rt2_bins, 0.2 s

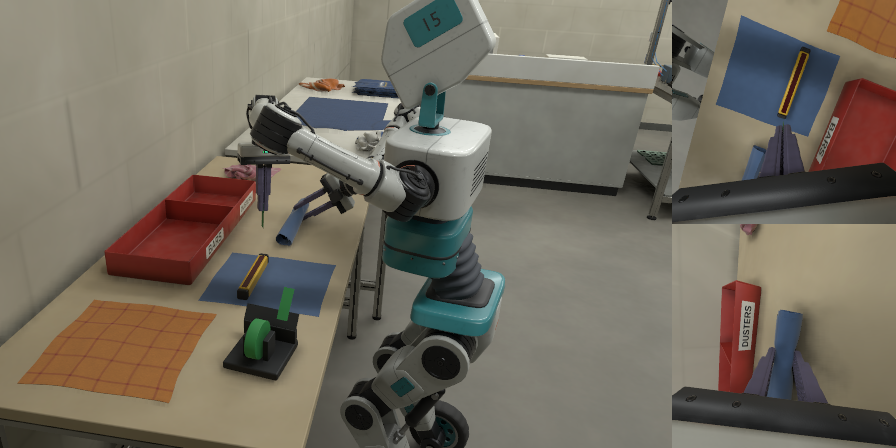R 495 -143 32, 79 22 -58, -55 -16 -82, 31. L 455 160 172, -2 8 -100, 72 69 4, 2. Base. Camera -272 1360 770, 36 -84 -42, -91 -41 5

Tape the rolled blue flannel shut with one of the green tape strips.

0 128 128 128 128 128 128 204 139 98 123 124 129 109 248 128 128 128
